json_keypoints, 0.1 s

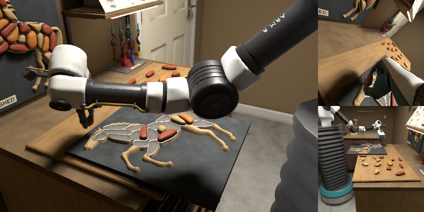R 491 -486 86, 0 0 -100, -25 -97 0, 27, tips 15 18 124, 15 74 125, 6 45 64, -10 41 58, -22 41 53. Base. Camera 414 189 471, -16 -86 -47, -98 19 -1
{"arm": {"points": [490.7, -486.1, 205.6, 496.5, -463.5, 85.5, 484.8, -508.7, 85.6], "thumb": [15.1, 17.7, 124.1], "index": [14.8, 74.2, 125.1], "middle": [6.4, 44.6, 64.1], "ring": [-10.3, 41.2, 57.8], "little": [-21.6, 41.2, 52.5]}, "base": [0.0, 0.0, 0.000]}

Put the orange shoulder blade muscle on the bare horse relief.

{"arm": {"points": [490.3, -481.0, 206.2, 492.8, -465.3, 86.2, 487.4, -496.5, 86.2], "thumb": [15.1, 25.0, 123.1], "index": [15.7, 66.4, 124.1], "middle": [6.5, 44.6, 64.0], "ring": [-10.4, 40.9, 57.6], "little": [-21.0, 41.2, 52.3]}, "base": [-0.2, 0.2, 0.000]}
